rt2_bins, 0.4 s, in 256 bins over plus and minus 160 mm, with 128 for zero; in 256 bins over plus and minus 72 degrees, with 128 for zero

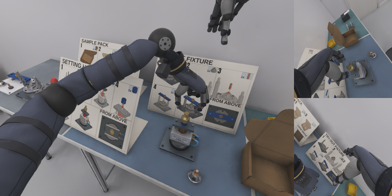R 586 -171 411, 0 0 -100, 100 0 0, 96, tips 15 -12 123, 21 106 124, 4 106 125, -13 107 122, -28 104 102. L 488 -109 208, 0 0 -100, 15 99 0, 39, tips 15 -20 124, 23 -74 125, 7 -74 125, -10 -40 66, -22 -39 60. Base. Camera 136 6 532, 77 5 -64, 6 -100 0

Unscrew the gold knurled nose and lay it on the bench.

0 128 128 128 128 128 128 0 128 128 128 128 128 128 128 128 128 128 128 128 128 128 128 127 128 118 128 128 128 150 128 128 128 128 128 128 128 128 128 128 128 128 128 128 128 128 128 128
